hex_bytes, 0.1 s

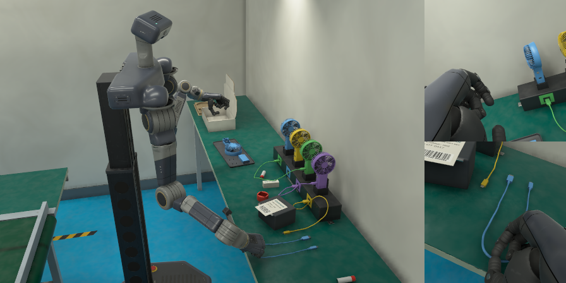R 108 1030 1196, -10 91 39, 97 0 24, 0, tips 18 39 106, 19 52 108, 6 44 69, -10 40 61, -21 40 55. L 27 746 1914, 44 89 -14, -85 36 -39, 17, tips 17 -25 106, 17 -70 108, 6 -44 74, -10 -41 66, -21 -39 60. Base. Camera 1051, -2 43 90, 100 4 0

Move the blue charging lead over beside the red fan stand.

8618157217E2815828FF1800800800800800800800800800800800800800800800800800800800800800D33800800800800800800800800800800800800800800800800800800
